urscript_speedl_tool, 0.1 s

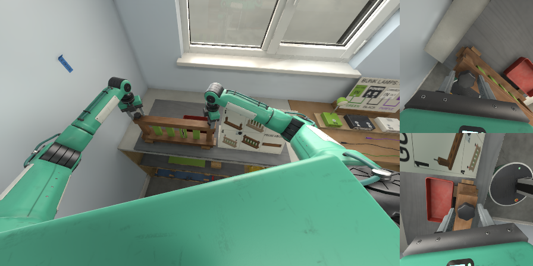R 63 605 467, 0 100 0, 22 0 -97, 54. L -369 607 520, 0 100 0, 92 0 39, 54. Base. Camera 1624, 0 84 55, 100 0 0

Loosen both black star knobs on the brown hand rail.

speedl(in_tool([0.006, 0.004, -0.006, 0.02, 0.00, 0.04]), a=5) # right
rq_move(129) # right
speedl(in_tool([0.000, -0.005, 0.005, -0.01, -0.01, 0.04]), a=5) # left
rq_move(129) # left
set_base([0.000, 0.000, 0.00])
